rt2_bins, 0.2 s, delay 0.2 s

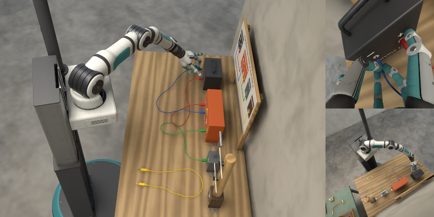R 728 397 70, 69 -20 -69, -67 19 -72, 4, tips 0 -4 136, 90 -29 145, 12 5 141, -12 6 142, -99 -32 140. Base. Camera 84 -1006 1600, 18 59 -79, 97 -24 5

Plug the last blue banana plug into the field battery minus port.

0 128 128 128 128 128 128 255 128 128 128 128 128 128 128 128 128 128 128 128 128 128 128 128 128 128
